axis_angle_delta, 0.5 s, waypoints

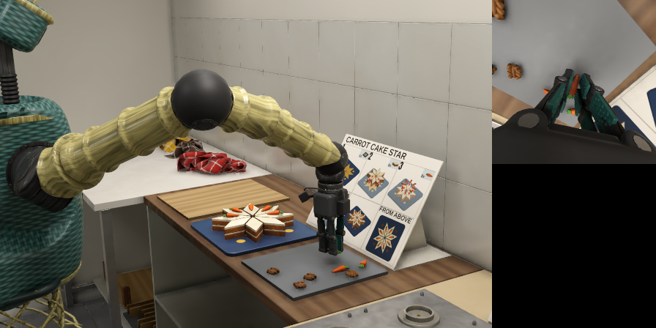R 694 -513 57, 1 0 -100, 95 30 1, 15. Base. Camera -272 -1744 677, 49 84 -25, 86 -51 -4

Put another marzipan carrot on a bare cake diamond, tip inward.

position: -3.0 10.8 3.7; rotation: 0.00 0.01 -1.00 31.7; gripper: 1.3
base: 0.0 0.0 0.0
